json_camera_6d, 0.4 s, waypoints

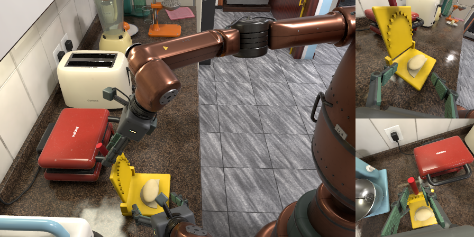R -177 91 792, -52 62 59, 4 -67 74, 40. L -64 244 856, -35 -8 93, 92 -21 33, 105. Camera 798, 0 -74 -68
{"right": {"position": [-0.177, 0.091, 0.792], "rotation": [-0.853, -0.406, -0.326, 0.038, -0.672, 0.739], "gripper": 0.040}, "left": {"position": [-0.064, 0.244, 0.856], "rotation": [-0.166, -0.976, -0.142, 0.921, -0.205, 0.332], "gripper": 0.105}}

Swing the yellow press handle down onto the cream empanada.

{"right": {"position": [-0.180, 0.092, 0.793], "rotation": [-0.848, -0.412, -0.334, 0.037, -0.674, 0.738], "gripper": 0.040}, "left": {"position": [-0.064, 0.244, 0.857], "rotation": [-0.166, -0.976, -0.142, 0.920, -0.205, 0.334], "gripper": 0.105}}
